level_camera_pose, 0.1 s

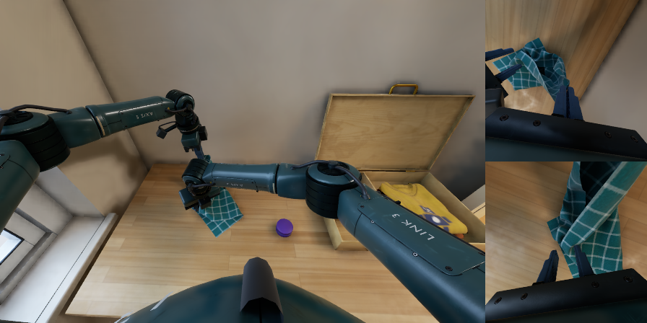R -140 526 361, -13 97 22, 85 0 52, 31. L -152 419 499, 10 99 10, -10 -9 99, 2. Base. Head 4 42. Camera 1321, 0 67 74, 100 0 0
R465631340487597522585500552031 L462605375510599510490491599002 B500500500 E500500

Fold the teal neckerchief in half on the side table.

R465632341487597522585500552031 L462605375510599510490491599005
